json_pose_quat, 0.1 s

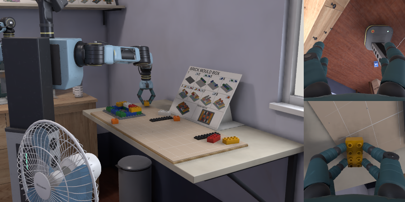R 596 -294 45, 0 0 -100, -42 91 0, 25, tips 19 -20 130, 19 21 131, -19 21 131, -19 -20 131. L 287 420 298, 0 0 -100, 0 -100 0, 112, tips 19 66 131, 19 -66 131, -19 -66 131, -19 66 131. Base. Camera -1366 -996 510, 92 31 -22, 32 -95 -1
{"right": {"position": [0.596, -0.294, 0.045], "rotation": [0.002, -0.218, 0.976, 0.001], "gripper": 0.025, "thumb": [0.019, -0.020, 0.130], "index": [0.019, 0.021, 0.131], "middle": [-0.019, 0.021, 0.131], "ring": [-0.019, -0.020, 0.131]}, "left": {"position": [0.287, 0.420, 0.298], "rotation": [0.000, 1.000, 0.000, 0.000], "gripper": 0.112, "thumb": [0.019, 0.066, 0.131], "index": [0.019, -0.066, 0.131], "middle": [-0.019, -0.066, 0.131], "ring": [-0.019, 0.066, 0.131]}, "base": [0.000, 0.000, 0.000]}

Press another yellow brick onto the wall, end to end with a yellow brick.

{"right": {"position": [0.580, -0.281, 0.078], "rotation": [0.001, -0.363, 0.932, 0.001], "gripper": 0.010, "thumb": [0.019, 0.005, 0.119], "index": [0.019, -0.018, 0.109], "middle": [-0.019, -0.015, 0.110], "ring": [-0.019, 0.018, 0.110]}, "left": {"position": [0.286, 0.420, 0.298]}}
